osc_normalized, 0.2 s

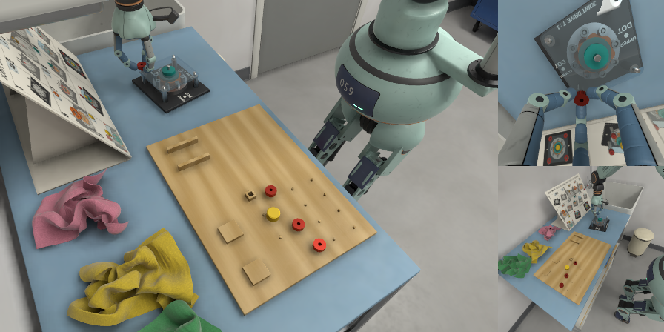R 535 -289 67, 0 0 -100, 74 68 0, 19, tips 0 -17 146, 16 9 146, -15 9 146. Base. Camera 739 479 606, -38 -52 -77, -85 53 6

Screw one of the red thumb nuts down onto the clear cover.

[-0.002, 0.000, 0.001, -0.007, 0.000, -0.712, 0.94, 0.000, 0.000, 0.000, 0.000, 0.000, 0.000, 0.000, 0.000, 0.000, 0.000, 0.000, 0.000]
